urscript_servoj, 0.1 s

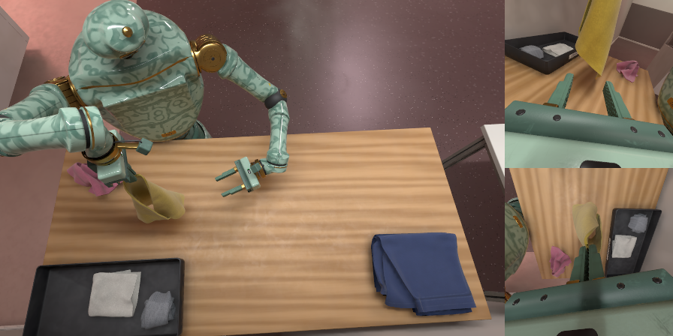R joints 139 15 -90 73 -112 138 -77, 474 -69 456, 7 0 -100, 100 -5 8, 4. L joints 36 43 -26 100 145 -76 -49, 483 134 175, 5 -99 -15, -100 -5 1, 51. Torso joints 278. Base. Camera 798 130 1108, -34 13 -93, 35 94 0
servoj([2.4291, 0.2697, -1.5708, 1.2819, -1.9539, 2.4078, -1.3364]) # right
rq_move(247) # right
servoj([0.6298, 0.7553, -0.4563, 1.7461, 2.5261, -1.3235, -0.8493]) # left
rq_move(138) # left
set_torso([0.278])
set_base([0.000, 0.000, 0.0000])

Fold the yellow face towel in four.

servoj([2.4296, 0.2695, -1.5712, 1.2817, -1.9533, 2.4078, -1.3396]) # right
rq_move(254) # right
